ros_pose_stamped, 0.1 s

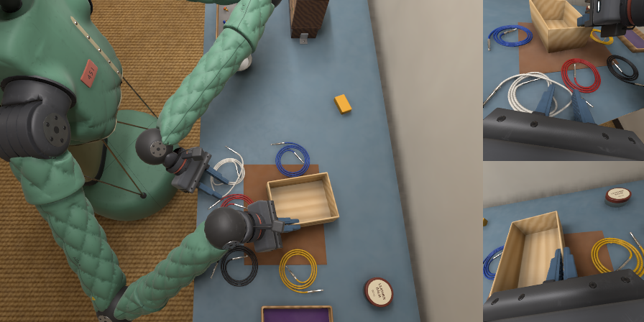R 684 -433 53, 80 13 -59, 16 -99 0, 4. L 498 -327 18, 73 -32 -60, -41 -91 -1, 34. Camera 547 -586 924, 1 35 -94, 100 0 1
right_pose: {position: {x: 0.6835, y: -0.4325, z: 0.0525}, orientation: {x: -0.889, y: -0.072, z: -0.452, w: 0.038}}
right_gripper: {position: 0.0037}
left_pose: {position: {x: 0.4976, y: -0.3273, z: 0.0185}, orientation: {x: 0.874, y: -0.187, z: 0.438, w: 0.091}}
left_gripper: {position: 0.0336}

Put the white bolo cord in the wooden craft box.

right_pose: {position: {x: 0.6835, y: -0.4325, z: 0.0527}, orientation: {x: -0.888, y: -0.072, z: -0.452, w: 0.037}}
right_gripper: {position: 0.0000}
left_pose: {position: {x: 0.4966, y: -0.3297, z: 0.0249}, orientation: {x: 0.872, y: -0.206, z: 0.439, w: 0.064}}
left_gripper: {position: 0.0236}
